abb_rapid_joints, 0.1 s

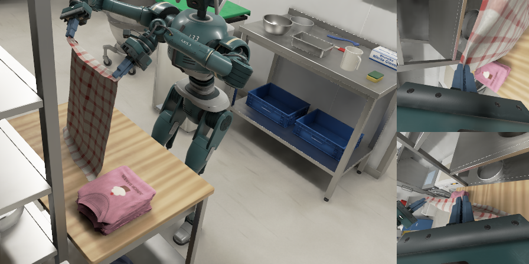R joints 100 54 -71 103 93 -54 -137, 556 -140 1261, 63 60 -49, 38 -79 -48, 2. L joints 113 42 -87 109 65 -82 -22, 555 152 1233, 78 -1 -62, -62 0 -78, 2. Torso joints 423. Base. Camera 1255 1126 1892, -62 -52 -58, -71 69 14
T_ROB_R: MoveAbsJ [99.5,53.9,-71.4,102.5,93.3,-54.3,-136.9], vmax, fine, tool0;
T_ROB_R: g_MoveTo 2.3;
T_ROB_L: MoveAbsJ [113.1,41.9,-86.8,108.7,65.1,-81.6,-22.0], vmax, fine, tool0;
T_ROB_L: g_MoveTo 2.4;
Set_torso [422.7];
Set_base [0.0,0.0,0.0];

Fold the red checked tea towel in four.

T_ROB_R: MoveAbsJ [99.5,54.3,-71.0,103.1,94.5,-55.0,-136.9], vmax, fine, tool0;
T_ROB_R: g_MoveTo 0.0;
T_ROB_L: MoveAbsJ [113.3,42.3,-86.5,109.7,65.8,-82.4,-21.7], vmax, fine, tool0;
T_ROB_L: g_MoveTo 0.3;
